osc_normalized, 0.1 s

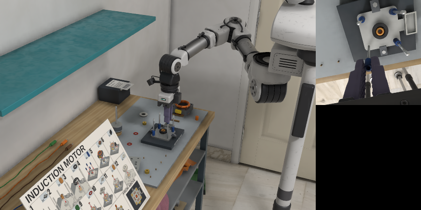R 591 41 944, 0 1 -100, -1 -100 -1, 11. Base. Camera 102 1380 1733, 33 -83 -46, -93 -38 2

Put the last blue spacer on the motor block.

[0.000, 0.000, -0.056, 0.000, 0.000, 0.000, 0.86, 0.000, 0.000, 0.000]
